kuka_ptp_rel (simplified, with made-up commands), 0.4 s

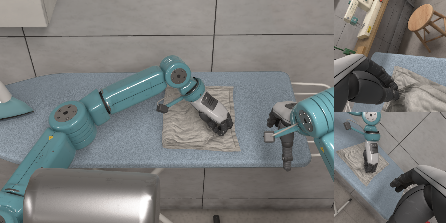R joints 135 42 -70 90 -81 92 -160, 557 -178 1113, 0 0 -100, 83 56 0, 96, tips 15 -12 123, 21 106 124, 4 106 125. L joints 113 13 -78 53 106 -68 -55, 700 27 916, 26 1 -97, -3 100 0, 0, tips 16 -49 124, 21 -63 125, 4 -59 126. Torso joints 122. Camera -108 -296 1847, 61 36 -71, 49 -87 -1

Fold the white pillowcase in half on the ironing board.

L: PTP_REL {A1 0.06, A2 -5.09, A3 0.47, A4 -6.81, A5 -0.33, A6 -0.22, A7 -1.97}
